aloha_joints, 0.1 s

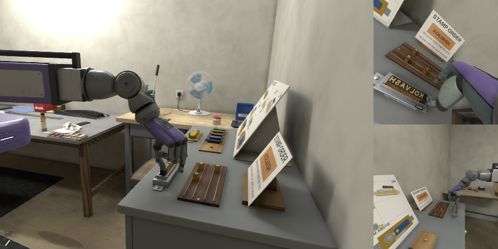R joints -18 91 38 -14 -55 23, 666 174 1006, 0 0 -100, 100 -2 0, 17, tips 15 22 122, 15 73 123, 6 36 87, -9 31 78, -18 32 70. Torso joints 706. Base. Camera 870 -349 1260, -30 92 -24, 95 32 4
[-0.313, 1.580, 0.038, -0.245, -0.963, 0.410, 0.18, 0.015, 0.022, 0.122, 0.015, 0.073, 0.123, 0.006, 0.036, 0.087, -0.009, 0.031, 0.078, -0.018, 0.032, 0.070, 0.706, 0.000, 0.000, 0.000]

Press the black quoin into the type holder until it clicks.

[-0.313, 1.570, 0.038, -0.246, -0.956, 0.412, 0.18, 0.015, 0.023, 0.122, 0.015, 0.073, 0.123, 0.006, 0.037, 0.086, -0.009, 0.031, 0.078, -0.018, 0.032, 0.070, 0.706, 0.000, 0.000, 0.000]
